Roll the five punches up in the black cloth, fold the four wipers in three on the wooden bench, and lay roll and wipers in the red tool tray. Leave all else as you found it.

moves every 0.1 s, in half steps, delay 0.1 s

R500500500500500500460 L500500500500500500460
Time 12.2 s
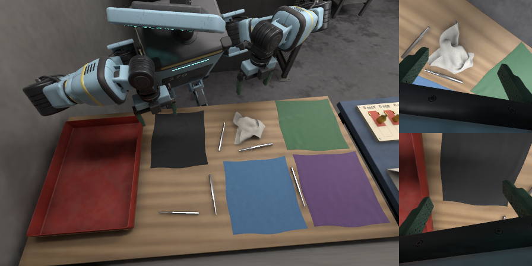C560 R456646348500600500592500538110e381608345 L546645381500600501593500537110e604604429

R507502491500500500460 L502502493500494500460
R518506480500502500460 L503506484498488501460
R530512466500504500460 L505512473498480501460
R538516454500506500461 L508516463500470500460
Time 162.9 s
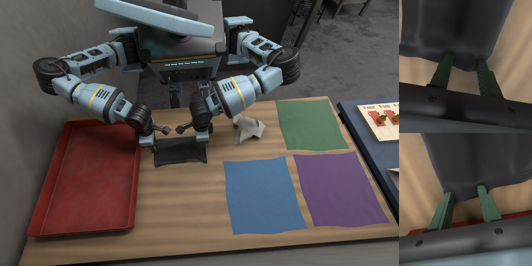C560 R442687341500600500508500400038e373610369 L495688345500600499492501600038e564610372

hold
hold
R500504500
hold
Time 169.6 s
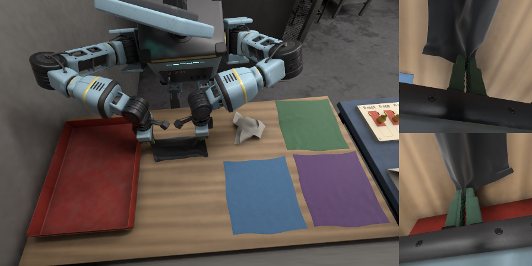C560 R442677342500600500508500400005e373606371 L495678345500600499493501600005e564606374

R498468505e491504503 L500466504
R498468505e493500505 L502468506
R500470504 L502468506
R500470504 L500470504
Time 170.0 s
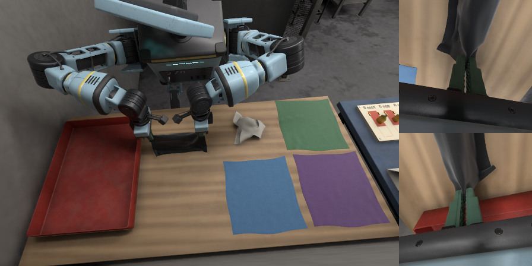C560 R442670343500600500508500400005e372606372 L495672346500600499492501600005e565603375

R499474503 L500474504
R499480503 L501482504
R501486502e496504500 L501486502
R500492500 L500490500
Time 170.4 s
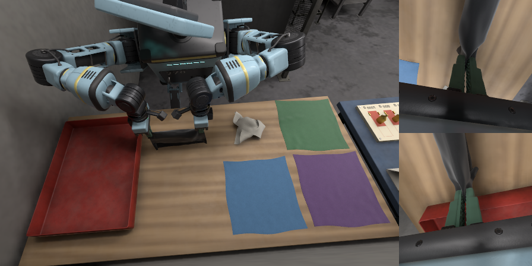C560 R442666344500600500508500400005e371604373 L495667347500600499493501600005e565601377

R498498501
hold
hold
R500498500
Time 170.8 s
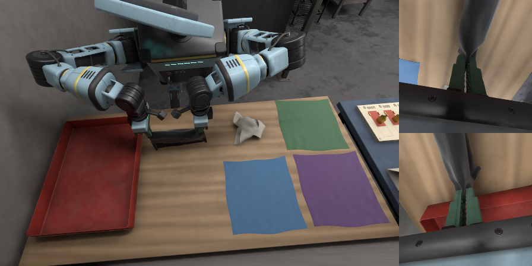C560 R442665344500600500508500400005e371605373 L495666347500600499493501600005e565600377

hold
hold
hold
hold
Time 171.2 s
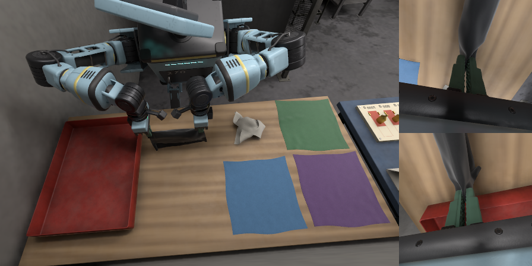C560 R442665344500600500508500400005e371605373 L495666347500600499493501600005e565600377

hold
hold
hold
R500504496 L502502495
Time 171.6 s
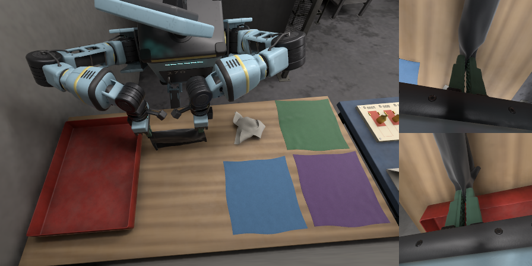C560 R442665344500600500508500400005e371605373 L495666347500600499493501600005e565600377

R500508487 L502508489
R501514480 L502514482
R500518477 L502518478
R502518476 L504518475
